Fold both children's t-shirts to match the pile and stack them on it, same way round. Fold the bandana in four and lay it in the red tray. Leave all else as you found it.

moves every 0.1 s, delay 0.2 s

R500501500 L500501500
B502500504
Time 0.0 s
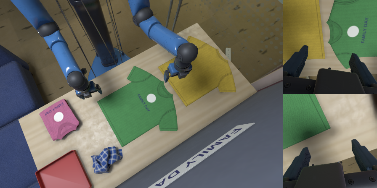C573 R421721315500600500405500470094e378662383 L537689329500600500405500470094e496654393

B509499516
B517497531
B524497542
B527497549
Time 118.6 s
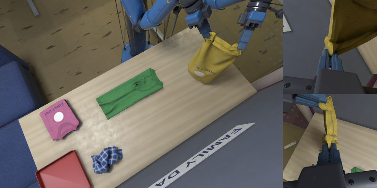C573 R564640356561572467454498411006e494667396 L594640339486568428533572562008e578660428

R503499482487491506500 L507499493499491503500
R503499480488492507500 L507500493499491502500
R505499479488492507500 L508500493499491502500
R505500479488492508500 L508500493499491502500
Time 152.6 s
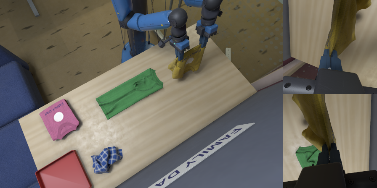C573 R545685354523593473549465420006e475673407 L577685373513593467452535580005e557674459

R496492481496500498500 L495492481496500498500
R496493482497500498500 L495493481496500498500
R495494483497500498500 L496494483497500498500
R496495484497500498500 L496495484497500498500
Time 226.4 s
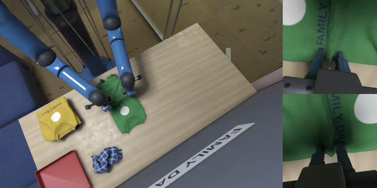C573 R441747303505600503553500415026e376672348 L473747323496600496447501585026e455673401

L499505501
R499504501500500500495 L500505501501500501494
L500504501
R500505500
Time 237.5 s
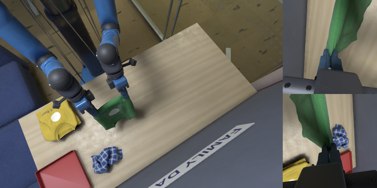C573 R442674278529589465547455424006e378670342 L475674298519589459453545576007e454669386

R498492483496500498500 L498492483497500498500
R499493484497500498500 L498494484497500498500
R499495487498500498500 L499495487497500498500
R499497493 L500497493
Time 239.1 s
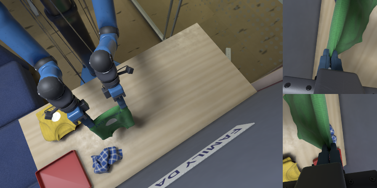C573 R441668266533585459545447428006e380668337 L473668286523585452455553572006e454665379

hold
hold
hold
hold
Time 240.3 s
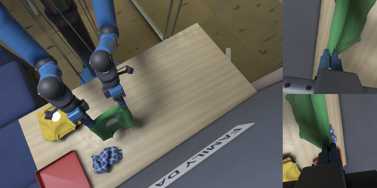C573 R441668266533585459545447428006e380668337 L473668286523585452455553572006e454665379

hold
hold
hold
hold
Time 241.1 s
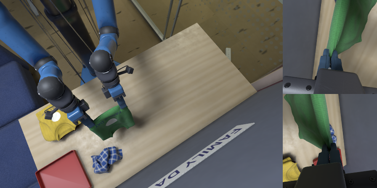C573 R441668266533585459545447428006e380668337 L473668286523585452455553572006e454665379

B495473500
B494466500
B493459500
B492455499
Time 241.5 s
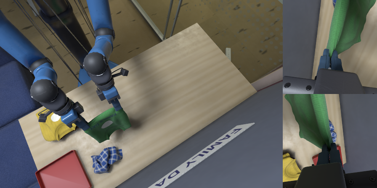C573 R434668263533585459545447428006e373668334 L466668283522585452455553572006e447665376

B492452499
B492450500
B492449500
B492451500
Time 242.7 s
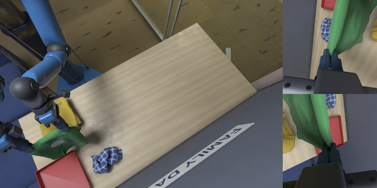C573 R381668241533585459545447428006e321668313 L413668261523585452456553573006e395665355

B500500500
hold
hold
hold
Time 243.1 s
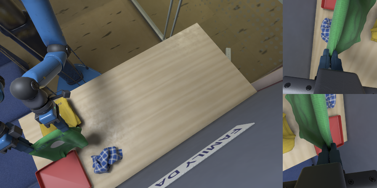C573 R382668242533585459545447428006e320668313 L414668262523585452456553572006e394665354

hold
hold
hold
R500502500 L499503500
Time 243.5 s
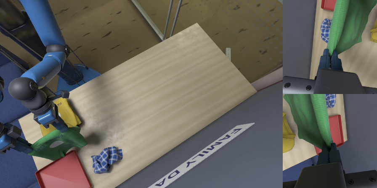C573 R381668241533585459545447428006e320668313 L413668261523585452456553572006e394665354

R497504498 L497505499
R495506497500499500500 L495505498500499500500
R494506497 L494506497499499501500
R495506498499499500500 L494507498499499501500
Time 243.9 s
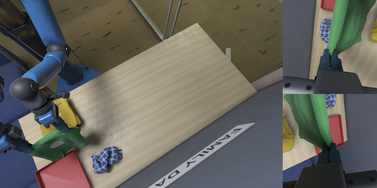C573 R381669241533585459545447428006e320668313 L413669261523585452455553572006e394665354

R496506498499499501500 L495507499
R496507498499499501500 L495507499499499501500
R496507498 L495508499
R496508498499499500500 L495508500
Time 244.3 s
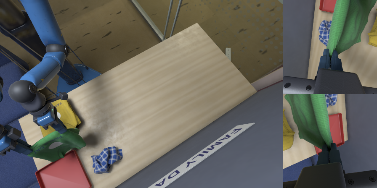C573 R378672239533585459547447429006e318669314 L410672260522585452454553571006e393666355

R496508497 L494508500500499500500
R496509498500499500500 L495509501499498501500
R497510500500499501500 L496510502
R498510501 L497510503
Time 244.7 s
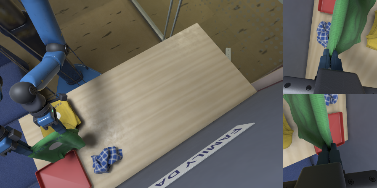C573 R377675238533584458548447430006e316670315 L408675260522585452452553570006e392667357

R497510502 L497510503
R496510504 L496511504501500501500
R495511506501499500500 L495511506
R494511507 L494511507
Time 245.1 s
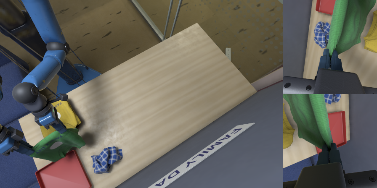C573 R375680239533585459549447430006e314671317 L407680261522585451451553570006e391668360

R493511508 L494511507
R493511509 L494510508500500500500
R493510509500500501500 L493510509501500500500
R492509510501500501500 L492510510
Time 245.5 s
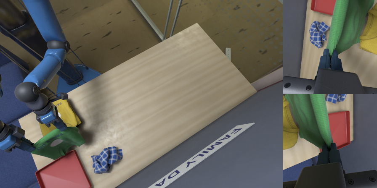C573 R373684242533585460549448430006e311672321 L404684264521585452451552570006e391669363

R492509512 L491509512501500501500
R491509513 L491509513
R490509514501500501500 L490509514
R490510513 L490510514
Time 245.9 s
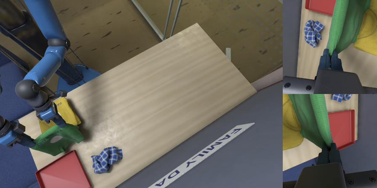C573 R370688246532586460550449430006e307673326 L401688268521586453451550571006e390671368

R491511513 L491511513501500501500
R491512513 L492511512
R491512512 L492512512
R491513512501500500500 L491513512501500500500
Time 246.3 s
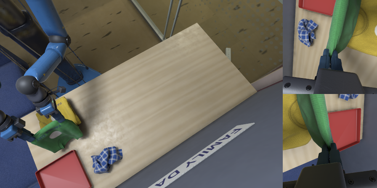C573 R365692253532587461550450429006e302674332 L396693275520587454450549571006e389672374

R491513512 L491513512
R492514512 L492514512501500501500
R492514512500500501500 L492514512
R492514512 L491514512
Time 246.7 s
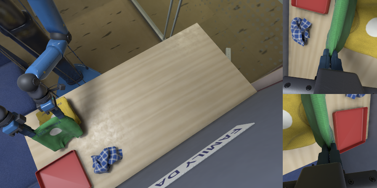C573 R361698258532587462550451429006e297675339 L393698280520587455450548572006e389673380

R492514512501500500500 L492514512
R492514512 L492515512501500501500
R492514511 L492514511
R492514511 L492514512
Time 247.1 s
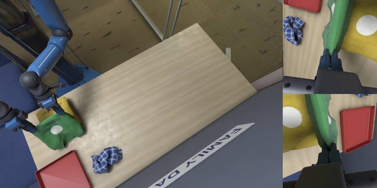C573 R358704263531587463550452428006e292674345 L389704285519588456450547572006e389674387

R492514511501500501500 L492514512501500500500
R492514512 L492514512
R492513512 L492513511501500501500
R492513511 L492513511
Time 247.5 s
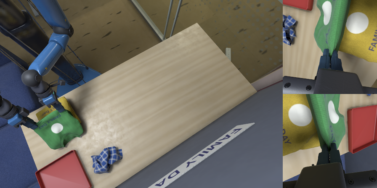C573 R354710268530588464551453428006e288673351 L385710290519588457449546573006e390675392

R492513511 L493513511501500501500
R492512511 L492512511502500501500
R493512511501500501500 L492512511
R493512511 L493512510501500501500
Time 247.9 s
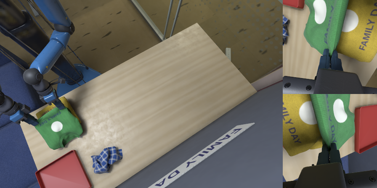C573 R351715273530588464551453428006e284671356 L382715295517589459449544574006e391675396

R493511510 L493511510501500501500
R493510510 L493510510502500501500
R493509510 L494510510
R494509509 L494509509501500501500
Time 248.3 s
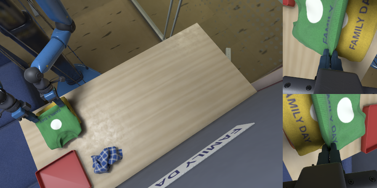C573 R348720278529589464551454427006e280670360 L379720300516590460448542574006e392674399

R494508509501500500500 L494507509
R494507508 L494506508501500501500
R495505507 L495506508
R496505507 L495505507
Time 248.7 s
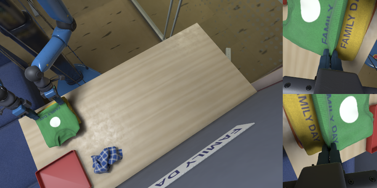C573 R345723282529589465551455427006e277668363 L376723304516591462448540575006e393674401

R495505507 L495504506
R495504506 L496504506501500501500
R497503505 L497504505
L498502503
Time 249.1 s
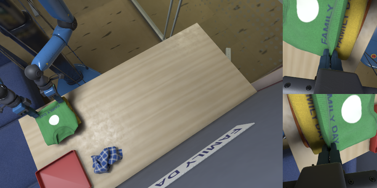C573 R343725285529589465551455427006e274667366 L374725307515591462447539575006e394674403

R499502501
hold
hold
hold
hold
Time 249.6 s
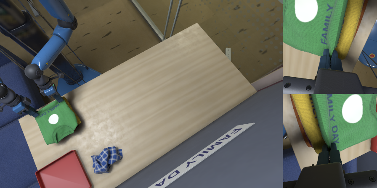C573 R342726286529589465551455427006e273666367 L373726308514592463447539576006e394674404

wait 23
R499501502 L499501501
R497501503 L497502503
R496501503 L496502504
R496501503 L496502503
R497502503 L496502503
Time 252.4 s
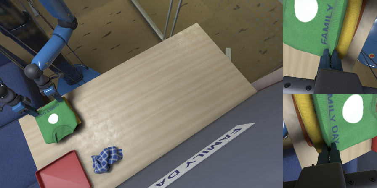C573 R341726287529589465551455427006e273666368 L373726308514592463447539576006e394674404

R497503503 L497503503
R497504503 L498504503
R498504503 L498504503500500499500
R499504503 L498504502
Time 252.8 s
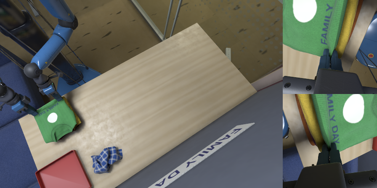C573 R340726288530589465551454427006e272665369 L371727310514592463447539576006e395674405

R499504502 L499503502
L500502501
hold
hold
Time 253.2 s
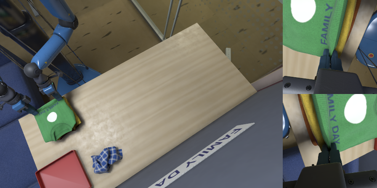C573 R339728289529589465551455427006e271664370 L371728311515592463448539576006e395674405

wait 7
R500501500500500500520 L500501500500500500520
hold
hold
hold
hold
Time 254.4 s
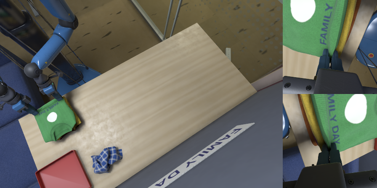C573 R339728289530589465551455427008e271664370 L371728311515592463447539576015e395674405

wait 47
R499500501 L499500501
R498498503 L498499503501500501500
R497497505501500501500 L497497505502500502500
R497496506 L497495506502500502500
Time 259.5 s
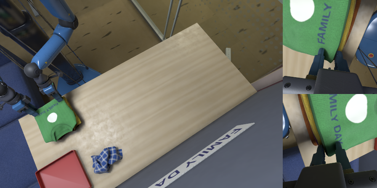C573 R339728289530589465551455427026e271664370 L371728311515592463447539576026e395674405

R497495505501500501500 L497494505502500501500
R497494504502500501500 L497494505503500501500
R497493503502500501500 L498493504503500502500
R498493502502500501500 L500492503503500503500
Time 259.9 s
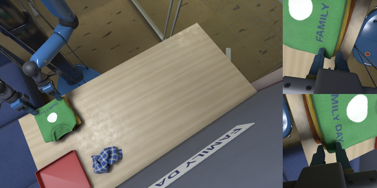C573 R338726291528590466552456426026e269663371 L369726313513593466447536577026e395674405

R499492501503500501500 L500492502504500503500
R500490499503500502500 L501491501504500502500
R500490497504499502500 L504490499503500502500
R500490494505499502500 L507489498503500503500
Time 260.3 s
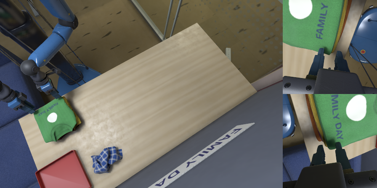C573 R337722292527591470552460425026e270663371 L369722314510595471445530578026e395674405

R501489490505500502500 L509489497503500503500
R501488487505500503500 L512489495503500502500
R502488483505500503500 L516488493503500502500
R503488480505500502500 L518488491503500503500
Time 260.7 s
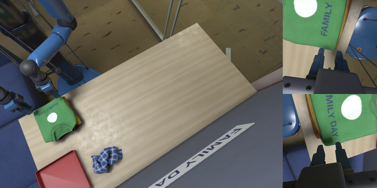C573 R337717290524594476554466423026e276666368 L371717314506597475444524580026e393674403

R503489478505500502500 L520488490503500503500
R504488477504500502500 L522488488503500502500
R505488475504499502500 L522488488503500502500
R504489475504499502500 L522489488502500502500
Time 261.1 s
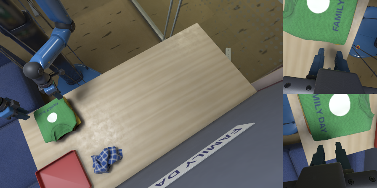C573 R338712283522596482555473421026e286671359 L378712311502598479444518581026e391674398

R504489475504500502500 L523490488502500501500
R505490476504500502500 L522490488502500501500
R505491478503500502500 L519491489502500501500
R504492481502500501500 L517493490502500501500
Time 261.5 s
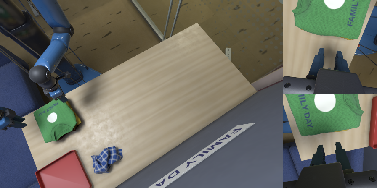C573 R340706270519598490556481420026e295674344 L389706305498599483443513581026e390674390

R503495486501500501500 L513495492501500501500
R501498493 L506497497
hold
hold
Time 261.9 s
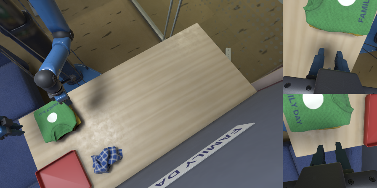C573 R342702262516598493557485419026e300674333 L397702300496599486443509582026e391674382

hold
L500501500
hold
L500502499
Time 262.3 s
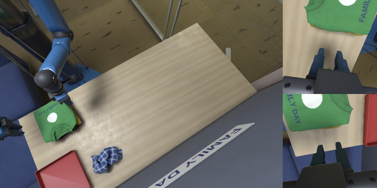C573 R342702262516598493557485419026e301674333 L397702300496599486443510582026e391674382

hold
hold
L500500500
hold
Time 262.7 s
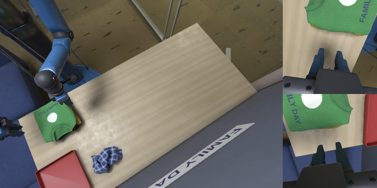C573 R342702261516598493557485419026e301674333 L397702300496599486443510582026e391674382

R500501500500500500505 L500502500500500500505
R500506498501500500500 L502506498
R499512496502500500513 L505512496500499501513
R498516494502500500500 L507516495
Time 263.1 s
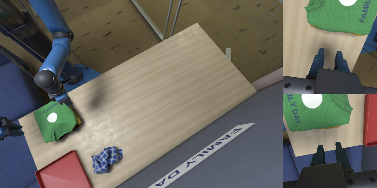C573 R342702261516598493557485419026e301674333 L397702300496599486443510582026e391674382

R499519493502500500523 L507519494501500501510
R499523493502499501500 L507522493501500502500
R499525493502499501532 L507525492500499502511
R500526493503500500500 L507527492500499502500
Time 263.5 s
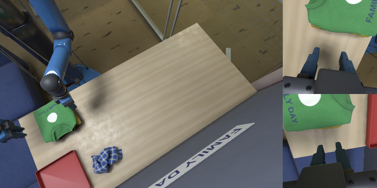C573 R341709259516599496557488419029e301674331 L400709298495599487443508581049e392674381

R500528494503500500512 L506527492501499502510
R501530495503499501500 L505528493
R502531496 L504531493500500501500
R503532496501500500500 L503533493500500501500
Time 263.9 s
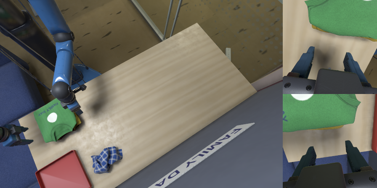C573 R341719256516599500557491419067e302674329 L402719295492599487441506581067e393673379

R504533498 L502533493
R504528499 L500528494
R504520500 L498520496
R504512501 L496512496
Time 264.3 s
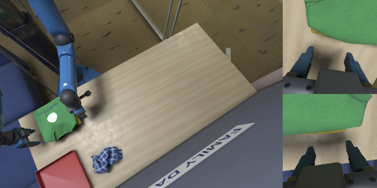C573 R342734254515599504558494419070e303674326 L404734291491599488441504581070e394673376

R505507503 L495507496
R505503503 L495503496
R505502503 L495502497
R504501503 L496501498
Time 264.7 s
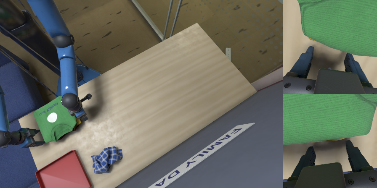C573 R345741255515599503558494419070e304674326 L403741289491599488441504581070e394672374

R503501503 L497501499
R503501502 L497501498
R504501503 L497500498
R504500503 L497500498
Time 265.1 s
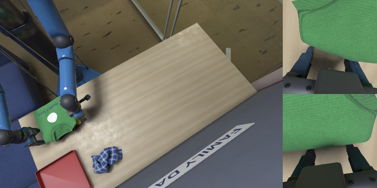C573 R346741256515599503558494419070e304674326 L401741288491599488441504581070e394672373

R504500504 L496500497
R505500504 L496501497
R505501504 L496501497
R505501503 L496500498
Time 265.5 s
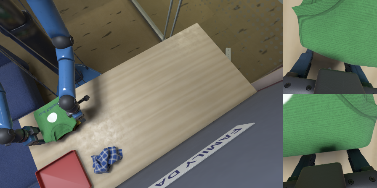C573 R348741257515599503558494419070e304674326 L399741287491599488441504581070e393672372

R504500503 L496500498
R504500504 L497500498
R504501504 L497501498
R504501503 L496501498
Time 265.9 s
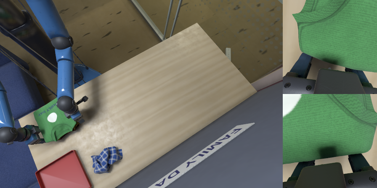C573 R350741259515599503558494419070e304674327 L398741286491599488441504581070e393672371

R504501503 L495500497
R504501504 L495500496499500501497
L495500496499500501509
L495500496499500502490
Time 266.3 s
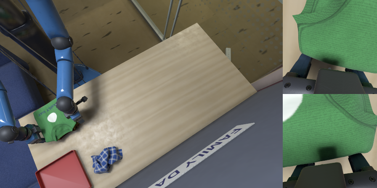C573 R351741259514599502557494418070e304674327 L397741285492599489441504580071e393671371

hold
hold
hold
hold
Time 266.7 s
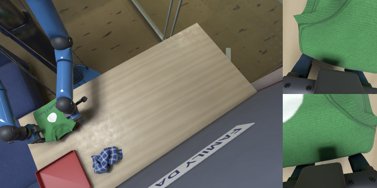C573 R351740259514599502557494418070e304674327 L397741285493599490441504580069e393671370

L495500497498501502509
hold
hold
hold
